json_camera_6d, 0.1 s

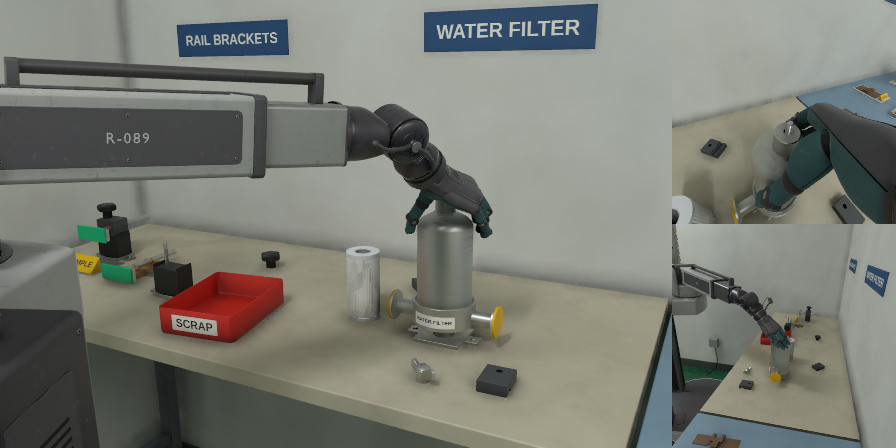R 177 0 1103, -7 71 70, 98 -7 17, 93, tips 15 -10 122, 21 104 119, 4 105 123, -13 106 119, -28 102 98. Camera 1286, -3 -97 -26
{"arm": {"position": [0.177, 0.000, 1.103], "rotation": [-0.173, -0.702, 0.691, 0.983, -0.074, 0.170], "gripper": 0.093, "thumb": [0.015, -0.010, 0.122], "index": [0.021, 0.104, 0.119], "middle": [0.004, 0.105, 0.123], "ring": [-0.013, 0.106, 0.119], "little": [-0.028, 0.102, 0.098]}}

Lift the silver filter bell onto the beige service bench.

{"arm": {"position": [0.178, 0.015, 1.107], "rotation": [-0.174, -0.701, 0.692, 0.983, -0.077, 0.170], "gripper": 0.093, "thumb": [0.015, -0.010, 0.122], "index": [0.021, 0.103, 0.120], "middle": [0.004, 0.104, 0.123], "ring": [-0.013, 0.105, 0.119], "little": [-0.028, 0.102, 0.098]}}
